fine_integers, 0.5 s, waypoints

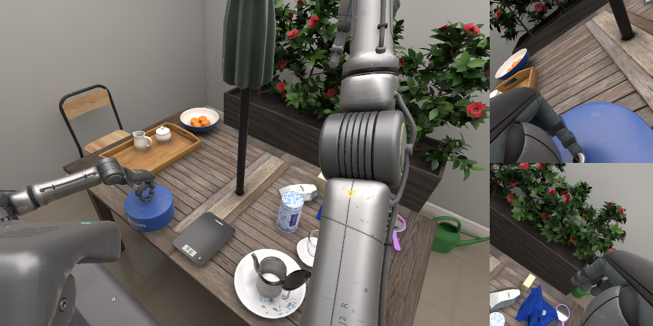R 708 14 1527, 0 0 -100, 100 0 0, 114, tips 18 -13 147, 25 124 148, 5 125 149, -15 125 145, -33 123 122. L 502 606 848, 0 0 -100, -98 -18 0, 9, tips 20 -33 148, 21 -66 150, 8 -54 74, -12 -51 67, -26 -50 60. Camera 80 -172 1703, 64 44 -63, 60 -79 5
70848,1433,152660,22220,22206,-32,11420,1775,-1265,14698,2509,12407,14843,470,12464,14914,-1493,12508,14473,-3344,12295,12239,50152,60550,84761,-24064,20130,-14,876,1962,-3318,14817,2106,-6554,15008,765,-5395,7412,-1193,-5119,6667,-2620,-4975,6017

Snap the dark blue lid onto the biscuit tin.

70982,1464,152552,22222,22206,-26,11420,1774,-1263,14699,2510,12406,14843,469,12463,14914,-1494,12507,14473,-3344,12294,12240,50133,60452,84109,-24124,20157,30,0,1927,-4352,14564,2141,-5483,14624,765,-5397,7402,-1228,-5063,6685,-2552,-4927,6053
